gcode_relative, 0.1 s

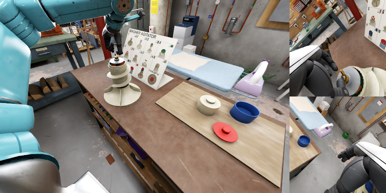R 397 -368 421, 0 0 -100, 100 0 0, 96, tips 15 -12 123, 21 106 124, 4 106 125. L 529 433 236, 1 -1 -100, -14 -99 1, 13, tips 17 -27 106, 17 -66 108, 6 -44 74. Base. Head 33 42. Camera 182 45 426, 62 41 -67, 55 -84 0

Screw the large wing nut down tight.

T2 G91 G1 X-0.2 Y-0.4 Z0.5 A0.1 B-0.1 C5.8 S13.1
